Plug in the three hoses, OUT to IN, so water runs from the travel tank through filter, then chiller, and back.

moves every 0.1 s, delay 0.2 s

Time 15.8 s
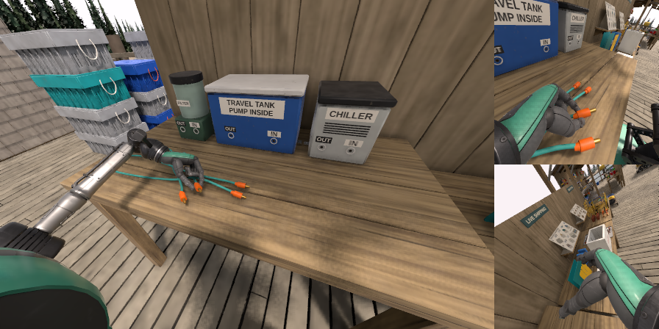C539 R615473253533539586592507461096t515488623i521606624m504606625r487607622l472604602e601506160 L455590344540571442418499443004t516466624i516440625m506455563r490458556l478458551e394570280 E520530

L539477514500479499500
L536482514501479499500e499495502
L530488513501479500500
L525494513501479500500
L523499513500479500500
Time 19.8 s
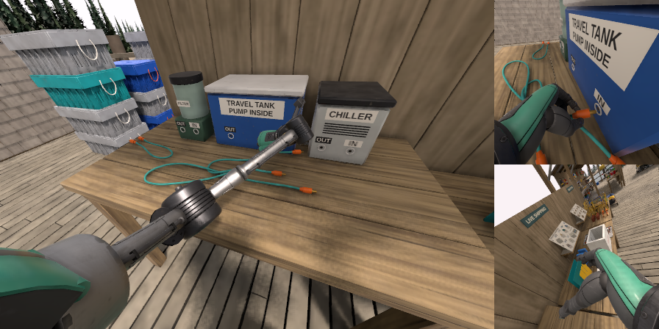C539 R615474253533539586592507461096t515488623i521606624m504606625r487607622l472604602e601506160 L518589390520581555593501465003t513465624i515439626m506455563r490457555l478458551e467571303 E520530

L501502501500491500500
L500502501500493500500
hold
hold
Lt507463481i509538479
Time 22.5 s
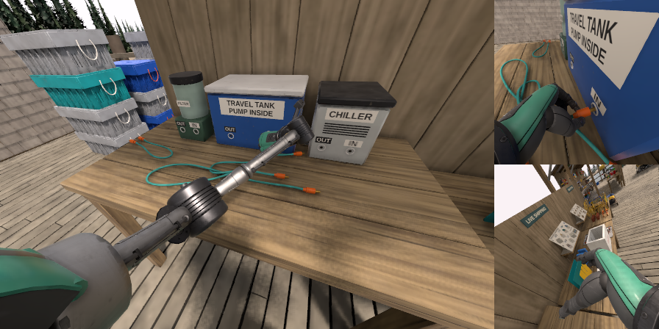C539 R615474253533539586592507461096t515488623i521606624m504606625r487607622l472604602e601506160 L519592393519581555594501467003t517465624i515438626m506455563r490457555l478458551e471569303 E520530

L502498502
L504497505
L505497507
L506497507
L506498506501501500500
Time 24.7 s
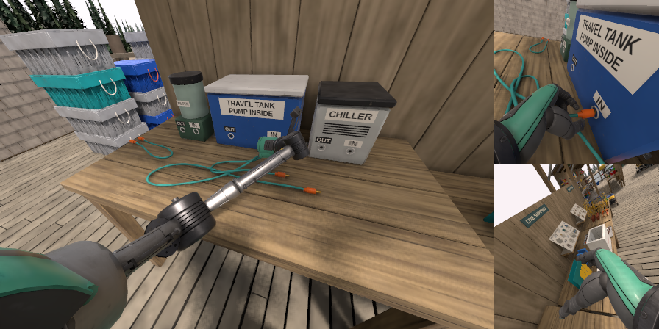C539 R615474253533539586592507461096t515488623i521606624m504606625r487607622l472604602e601506160 L518591392526564572594500467010t515469624i515432626m506456565r490457557l478459551e463577300 E520530

Lm500502504r500501505l500501504
Lm500501504r500501505l500501504
hold
Lt501494500i501507500m500498503
L500500501
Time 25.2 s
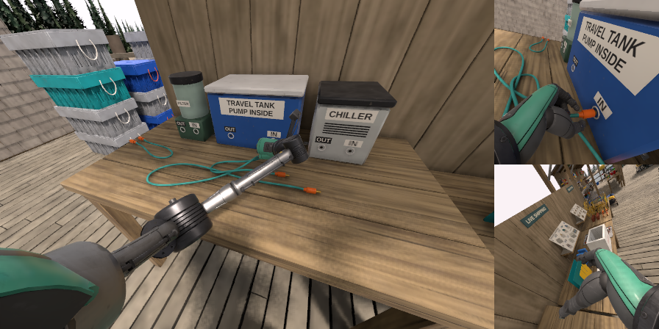C539 R615474253533539586592507461096t515488623i521606624m504606625r487607622l472604602e601506160 L518591392526562574594500467010t515471625i515434626m506458572r490460565l478461559e461578300 E520530

Lt500494500i501507500
Lt500495500i501506500
L501499500t500495500i500502499
Lt500495500
Lt501487495i502517494m500500499r500500499
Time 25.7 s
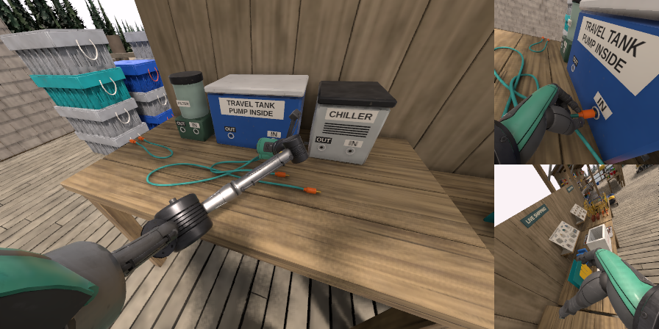C539 R615474253533539586592507461096t515488623i521606624m504606625r487607622l472604602e601506160 L518591392526562574594500467001t515465625i516440627m506456574r490460566l478461559e461578300 E520530

Lt503475489i506530488m500500497r500500497l501499498
L501499502t505466482i508539480
L504499503m500500497r500500497l501499497
L506498504m500500497r500500497
L508498506m500500497l500500498
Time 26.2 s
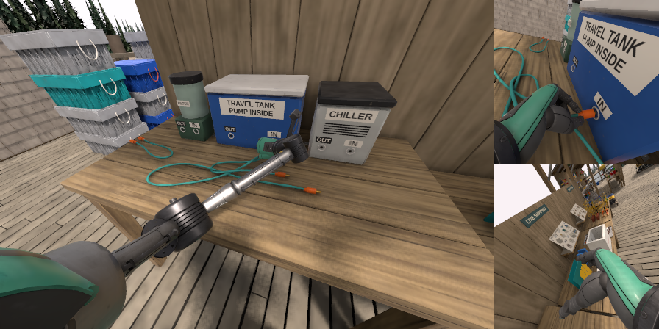C539 R615473253533539586592507461096t515488623i521606624m504606625r487607622l472604602e601506160 L518591392526562574594500467000t515462624i516442626m507456571r490460563l479460557e462578300 E520530

L509498509m500500497r500500497l500500498
L510498510m500500497l500500498
L511499511i508539479m500500497r500500497l500499498
L512500513
L512500513t508468483m500500497r500499498l500499498
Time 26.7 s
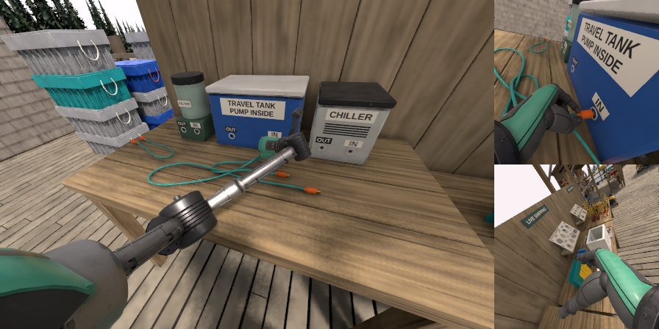C538 R615473253534538586592507461096t515488623i521606624m504606625r487607622l472604602e602507161 L519590394525563574595500468000t511460624i515441626m507456567r491460559l479460554e465576302 E520530

hold
L512501512
Lt508469484m500499498r499499499l500499499
hold
hold
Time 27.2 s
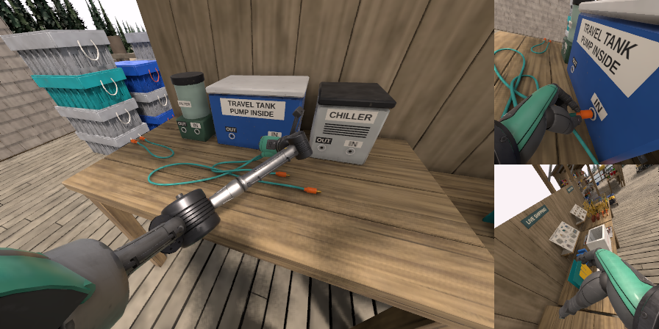C538 R615473253534538586592507461096t515488623i521606624m504606625r487607622l472604602e602507162 L520590394524563574595500469000t511459623i515440627m507456564r491459557l478459552e467575302 E520530

L512502511r500498499
L512502510
L512502508
L513502508
hold
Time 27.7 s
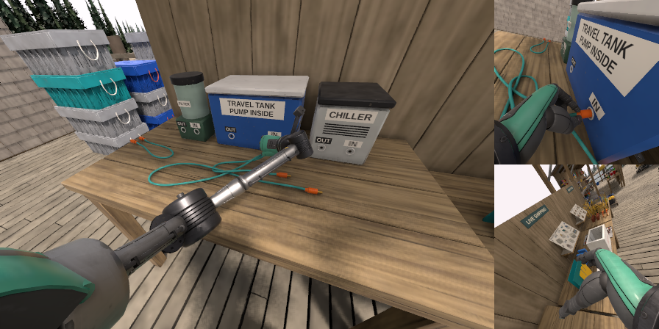C538 R615473253534538586592507461096t515488623i521606624m504606625r487607622l472604602e602507161 L521590395524563574595500469000t512459623i515440627m507455562r490457556l478458551e468575302 E520530

hold
L510502506
L507501505500502499500
L504501503
L502500500500501500500
L501500498
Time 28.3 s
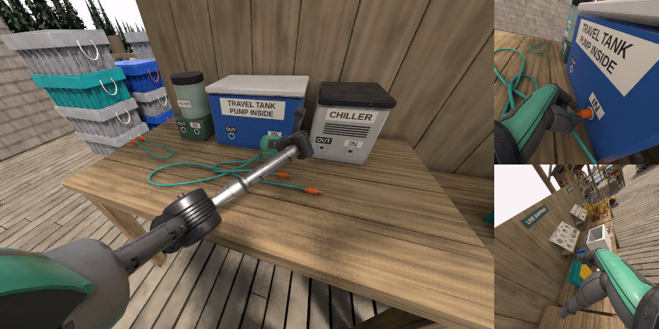C538 R615473253534539586592507461096t515488623i521606624m504606625r487607622l472604602e602506161 L521590394523562575595500470000t512458623i515439627m507455562r490457556l478458551e468575302 E520530

L500500497500501500500
L500499497
L500499498
Lt505473487i506536483m500500501
Lt504478490i505531486r500500501
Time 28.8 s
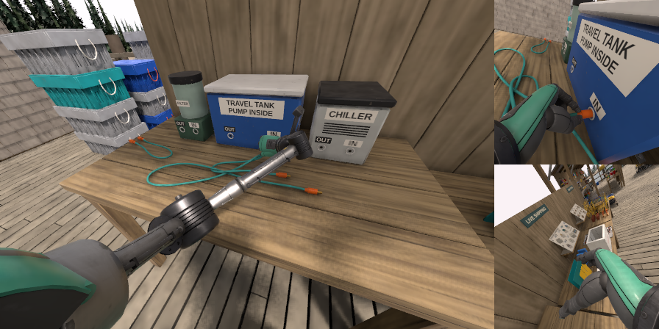C539 R615473253533539586592507461096t515488623i521606624m504606625r487607622l472604602e601506160 L519589393523562575595500470000t513459623i516440627m507455562r490457556l478458551e465576300 E520530

Lt504483493i504526490m500501502r500501502l501501501
Lt503485494i503522491m500500502
Lt502496498i501510496m500500502r500501502l500501501
Lt501508500i499496498m500501507r500502506l501502505
L501499497t501512500i498491499m499501509r500501504l500501504
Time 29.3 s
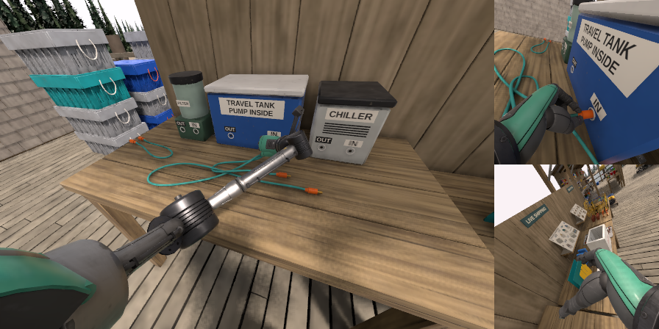C539 R615473253533539586592507461096t515488623i521606624m504606625r487607622l472604602e601506160 L519590393524562574595500470000t514461624i516442627m507455564r490458557l479459552e465576300 E520530

Lt501513500i498490499l500501503
Lt500507500i499492499m500501503r500500502l500500502
Li500497500m500500501
Lm500500501r500500502l500500502
Li500501500r500500502l500500502
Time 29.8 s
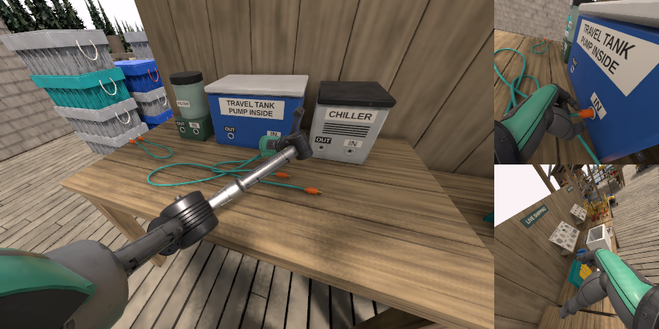C538 R615474253533539586592507461096t515488623i521606624m504606625r487607622l472604602e601506161 L519589392524562574595500469015t515475624i515432625m506456574r490459562l478460556e465576301 E520530

Li500501500r500500502
L499498498i500501500
L499497496
L497494494
L495489491
